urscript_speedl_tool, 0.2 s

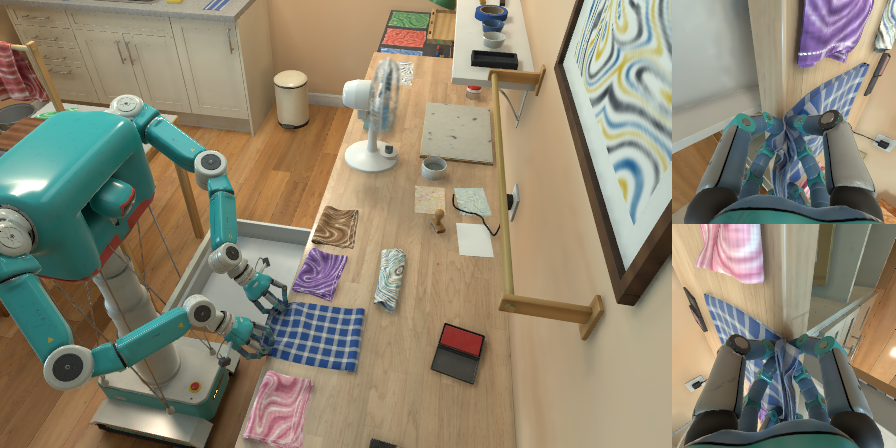R -185 1097 687, 71 70 -6, -38 45 81, 8, tips 0 -13 119, 12 0 119, 0 9 118, -14 0 120. L -158 1098 820, 68 70 -23, 67 -46 58, 9, tips 0 13 119, 9 0 118, 0 -9 118, -15 0 121. Base. Camera 2011, 0 69 73, 100 1 0

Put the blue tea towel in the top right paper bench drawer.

speedl(in_tool([-0.004, -0.002, -0.005, 0.00, 0.00, 0.00]), a=5) # right
rq_move(255) # right
set_thumb([0.000, 0.006, -0.001]) # right
set_index([-0.007, 0.000, -0.004]) # right
set_middle([0.000, -0.009, -0.003]) # right
set_ring([0.012, 0.000, -0.002]) # right
speedl(in_tool([-0.002, -0.004, -0.003, 0.00, 0.00, 0.00]), a=5) # left
rq_move(255) # left
set_thumb([0.000, -0.005, 0.001]) # left
set_index([-0.007, 0.000, 0.001]) # left
set_middle([0.000, 0.009, -0.003]) # left
set_ring([0.011, 0.000, -0.003]) # left
set_base([0.000, 0.000, 0.00])
